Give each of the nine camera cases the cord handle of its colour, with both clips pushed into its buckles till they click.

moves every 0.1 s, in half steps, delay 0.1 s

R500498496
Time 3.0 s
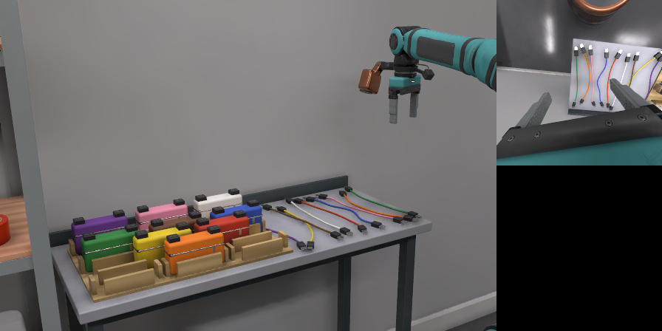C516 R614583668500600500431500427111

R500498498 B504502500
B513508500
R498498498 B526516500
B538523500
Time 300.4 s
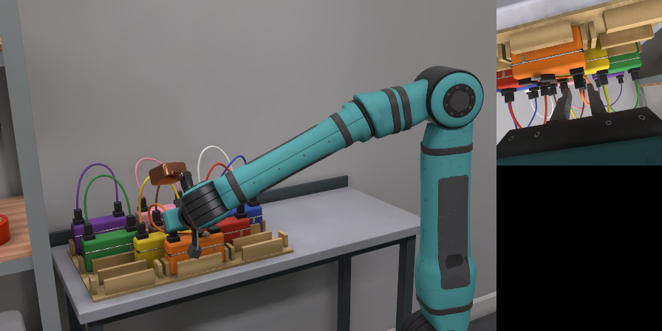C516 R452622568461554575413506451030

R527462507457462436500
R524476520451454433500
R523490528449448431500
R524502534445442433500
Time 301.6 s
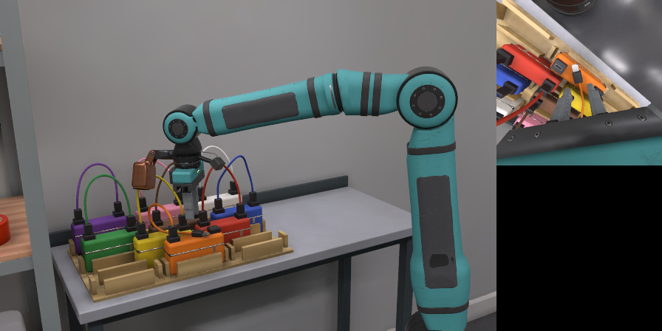C516 R461622579504600500482501402030

R504498502498498498500
hold
hold
R502498500
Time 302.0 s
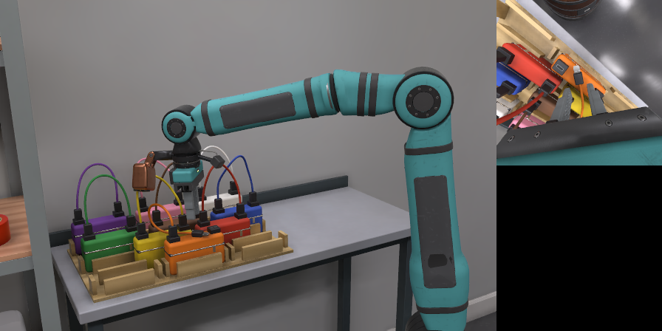C516 R461622579505600499483499401030

R504500500500500500497
R506512497500498496500
R510526497499494492500
R514542497499490490500
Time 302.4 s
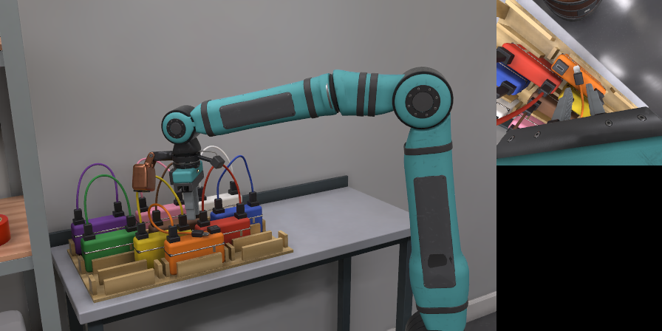C516 R461623579506600498484500401027

R516554496499488488500
R514550499499492490500
R508538499499494492500
R506522499
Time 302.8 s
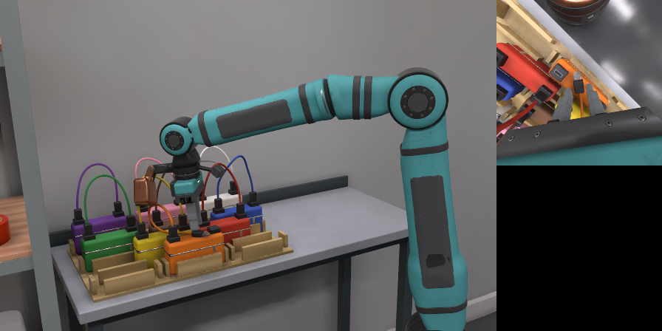C516 R463631578512599498489500401027

R504510500
hold
hold
hold
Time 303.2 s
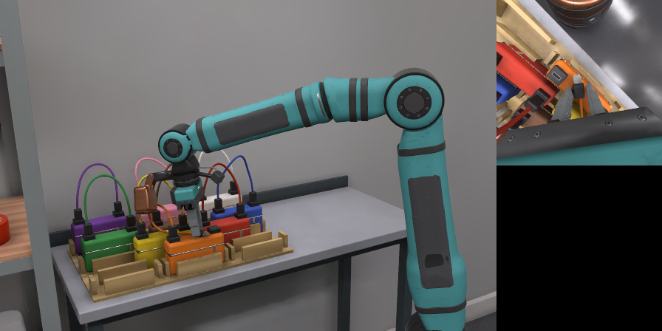C516 R463633578514599498490500401027

R502496500501490494495
R502496502500480484500
R500496502501466470500
R500496500502462456500
R500496500503466451500
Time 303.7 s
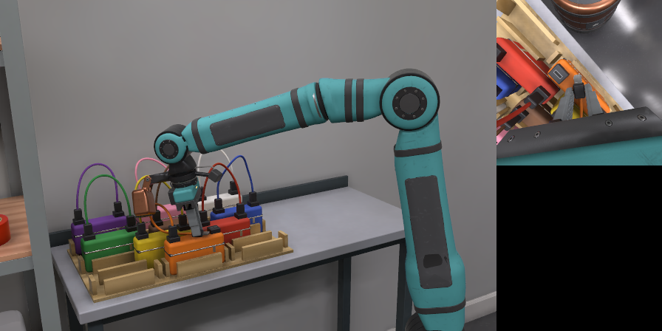C516 R463633578523597501501501400022

R500496500503474455500
R502500500503486470500
R502504500
hold
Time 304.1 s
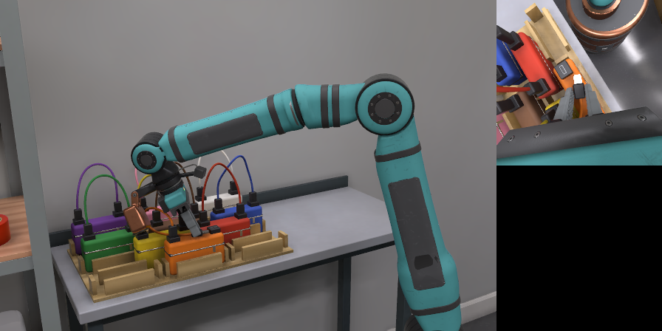C516 R463633578543590507515501401022

hold
hold
hold
hold
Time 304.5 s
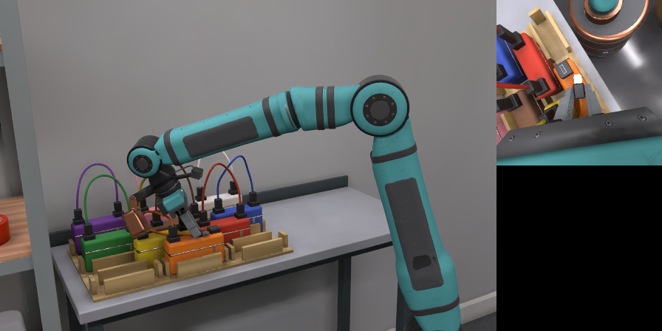C516 R463633578545589507515501401022

hold
hold
hold
hold
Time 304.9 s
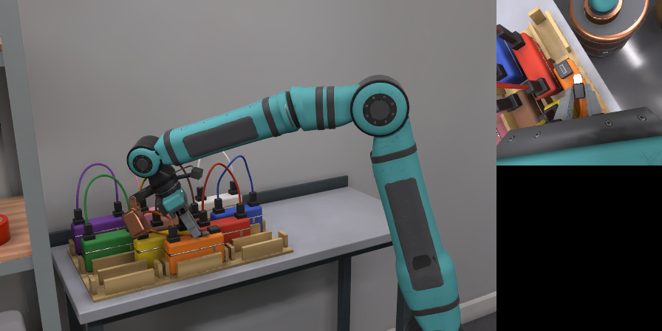C516 R463633578545589507515501401022

R504498500500500500490
R504498500500500500490
R504498500500500500490
R502498500500500500491
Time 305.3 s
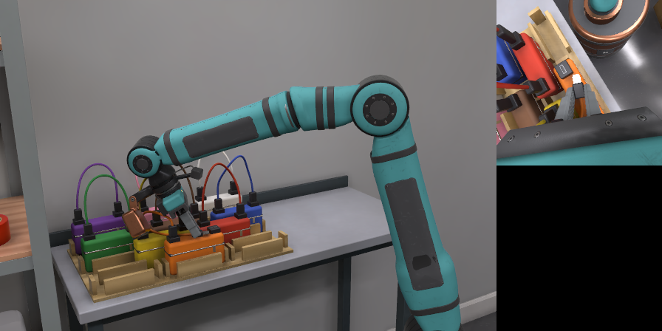C516 R463633578545589507515501401019

R502498500500500500491
R502498500500500500491
hold
R504492502502500502500
R504484502507502505500
R506472503516504514500
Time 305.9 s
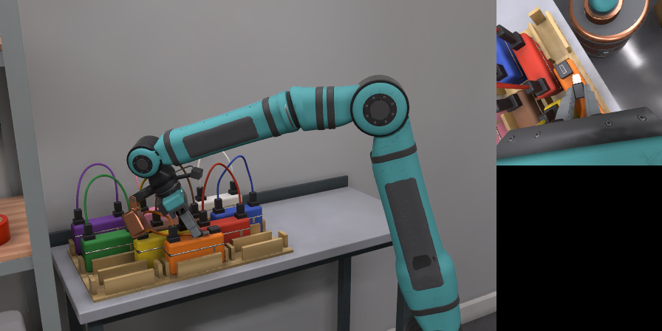C516 R463633578544589508515502401019

R509460505527508525500
R513452507542514540500
R517444508554522555500
R521448510561530570500
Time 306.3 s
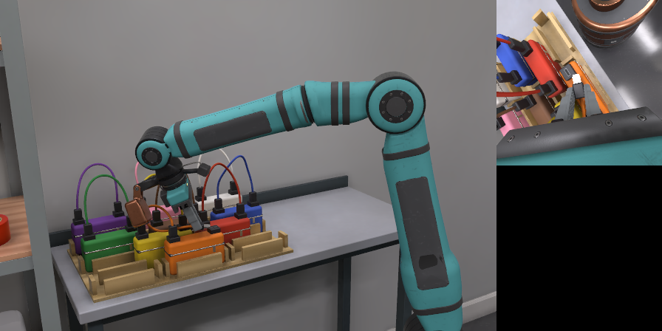C516 R464627579530593523506522403019

R522452514565538584500
R524462514560546594500
R524470514553550601500
R523480512543552602500
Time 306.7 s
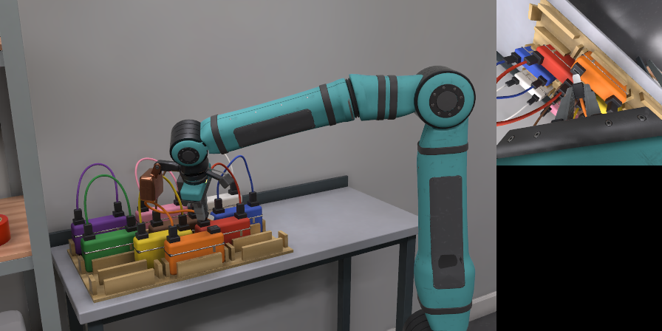C516 R468621582496586550468547418019

R523488512533550603500
R521496512526546600500
R519502510522542596500
R519508508519538587500
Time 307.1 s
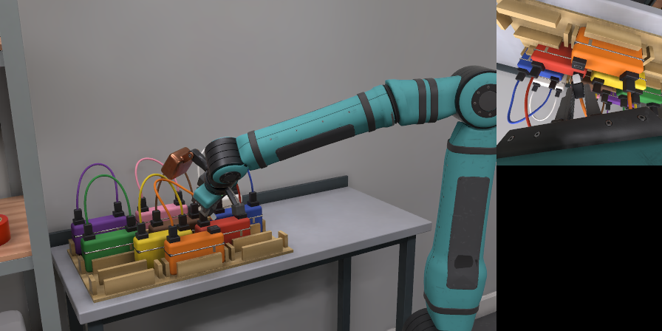C516 R471620584470567568426529439019

R515512507516532575500
R513512505512524557500
R508514503506514542500
R506510501505508526500
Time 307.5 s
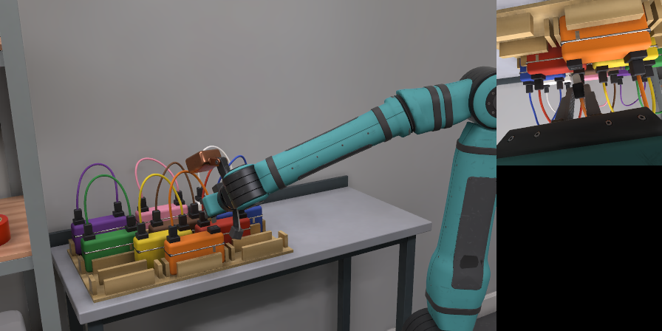C516 R473622585461549578412505452019

hold
hold
hold
hold
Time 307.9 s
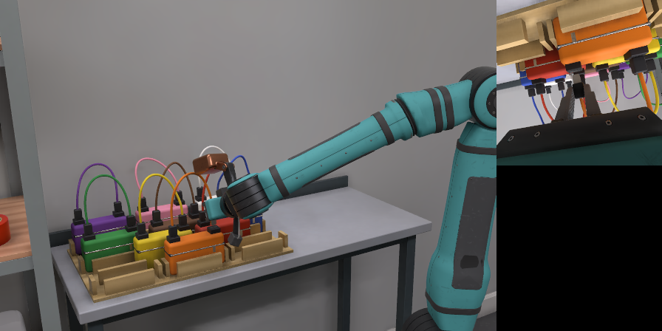C516 R473623585459546579411500454019

hold
hold
R502500500
R502502502502500502500
R502508502506500503500
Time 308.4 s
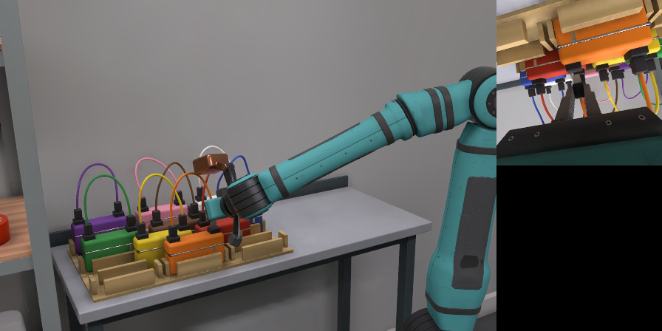C516 R473623585459546579411500454019

R502514502
R502518502506500503500
R502520500
R502520500
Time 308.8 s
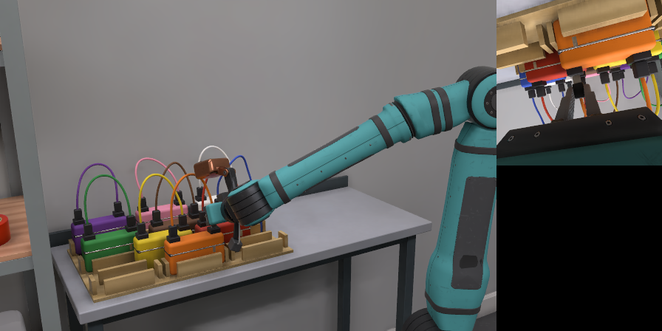C516 R473626585458542580411500454019

R502526500
R502530502
R502526502
hold
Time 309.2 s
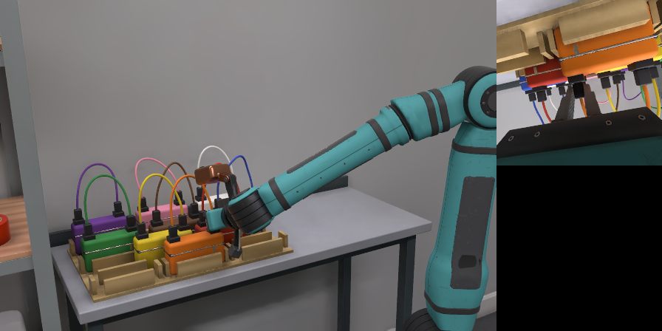C516 R473628585458541581411499454019

R502510500
R502502500
R502500500
hold
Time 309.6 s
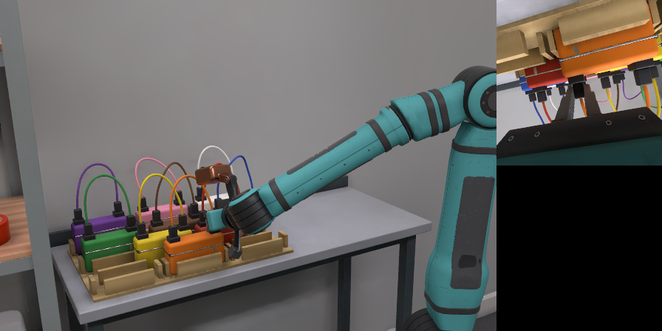C516 R473628585458541581411500454019

R502500500498500498500
hold
hold
hold
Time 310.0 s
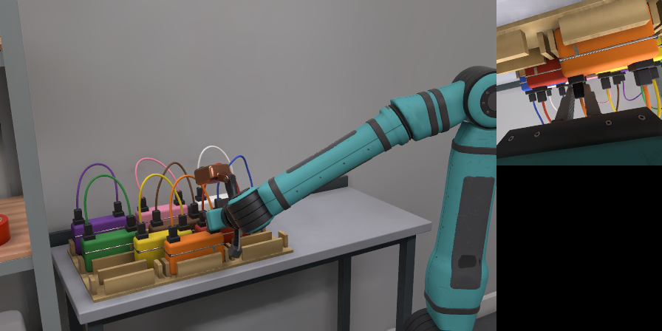C516 R473628585458542581411500454019

hold
R502498500500500500500
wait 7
R502498500500500500531
hold
hold
hold
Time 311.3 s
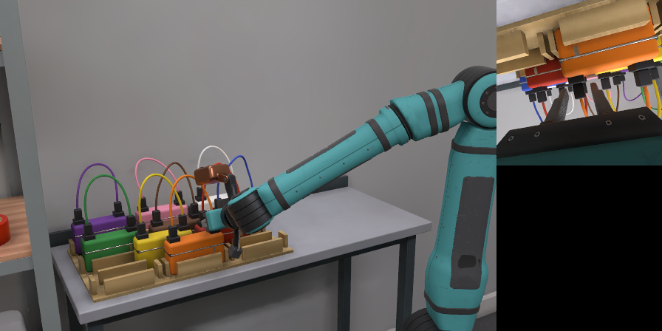C516 R473629585458542581411500454050

hold
R506494495
R509492489
R514478478
R519460468
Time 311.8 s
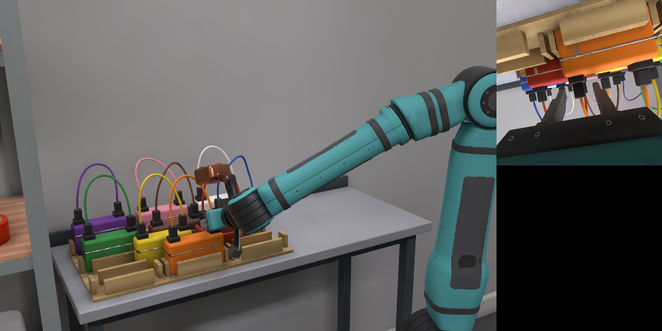C516 R473628585458542581411500454050

R526434455
R530412443
R536386436
R535364434
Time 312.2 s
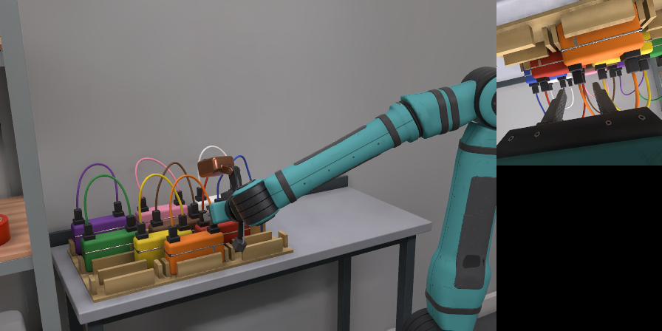C516 R477618578458542581411500454050

R534358440
R529364451
R522386464
R515408472
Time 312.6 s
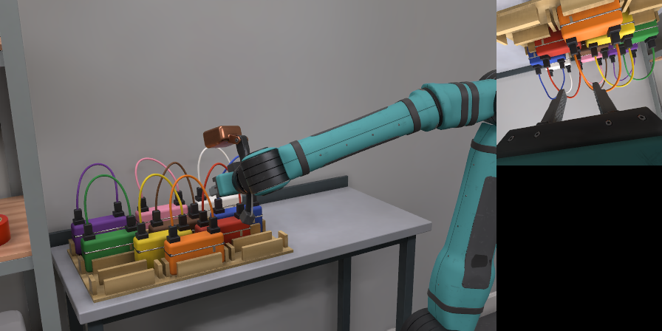C516 R482597569458542580411500454050

R510438481
R507464489
hold
hold
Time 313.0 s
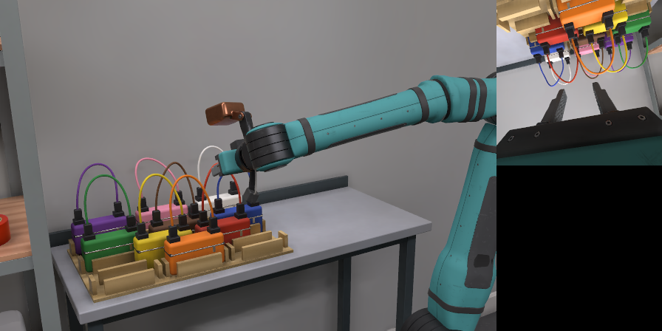C516 R483588566458542580411500454050

hold
hold
hold
hold
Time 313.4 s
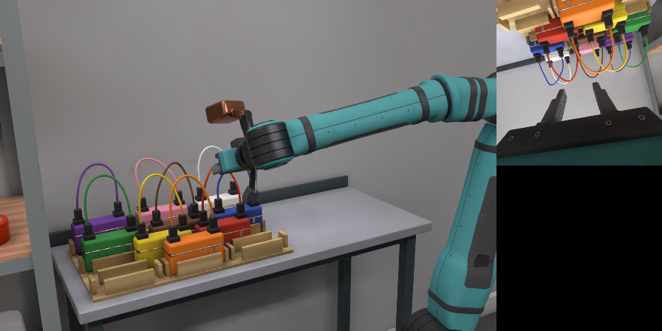C516 R483588566458542581411500454050

hold
hold
hold
hold
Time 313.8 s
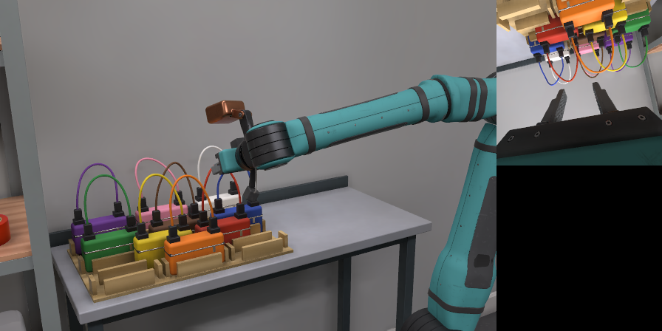C516 R483588566458542581411500454050

done
